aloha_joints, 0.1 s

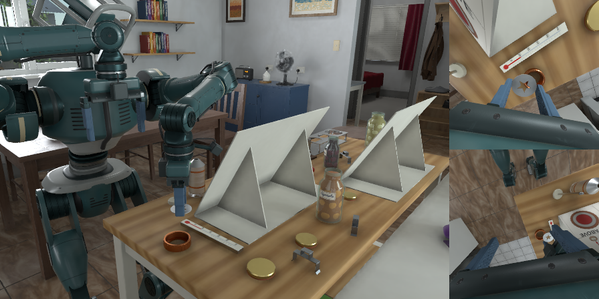R joints 124 26 -94 102 -59 94 -104, 381 -62 254, 1 0 -100, 0 100 0, 110. L joints 106 11 -109 77 -70 79 -66, 509 23 87, 0 0 -100, 80 -60 0, 49. Torso joints 345. Base. Camera 1125 -355 457, -73 61 -31, 64 77 1
[1.851, 0.198, -1.910, 1.337, -1.229, 1.371, -1.159, 0.45, 2.157, 0.458, -1.638, 1.778, -1.026, 1.646, -1.816, 1.00, 0.345, 0.000, 0.000, 0.000]

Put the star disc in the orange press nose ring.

[1.783, 0.129, -1.916, 1.248, -1.261, 1.337, -1.239, 0.42, 2.157, 0.458, -1.637, 1.778, -1.025, 1.646, -1.815, 1.00, 0.345, 0.000, 0.000, 0.000]
